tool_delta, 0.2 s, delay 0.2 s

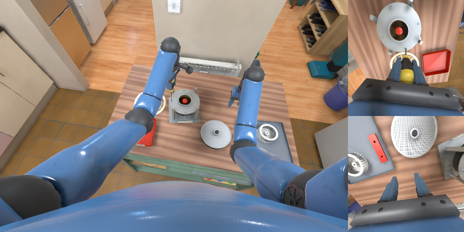R 326 704 459, -1 100 0, -97 -1 23, 44. L -15 629 533, -1 100 -1, -48 -1 -88, 27. Base. Head -1 61. Camera 873, 0 87 49, 100 0 0

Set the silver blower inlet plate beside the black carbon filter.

R500500500 L499500500500499603473 B500500500
